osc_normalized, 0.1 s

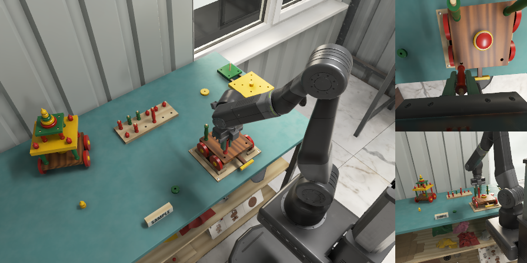R 401 76 159, 0 0 -100, -6 -100 0, 18. Base. Camera -104 663 1131, 49 -43 -76, -66 -75 0

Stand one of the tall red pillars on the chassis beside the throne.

[0.003, 0.003, -0.046, 0.000, 0.000, 0.000, 0.82, 0.000, 0.000, 0.000]
